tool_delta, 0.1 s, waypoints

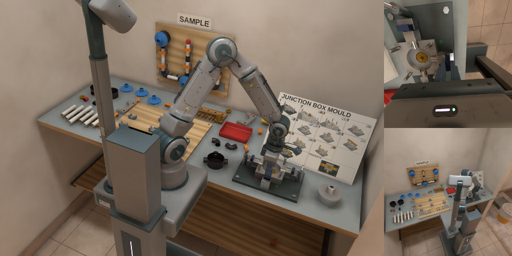R 348 918 995, -1 100 -1, -43 -1 -90, 11. Base. Camera 1868, 2 58 81, 100 -4 0

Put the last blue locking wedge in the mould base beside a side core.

R500499503500500499489 B500500500
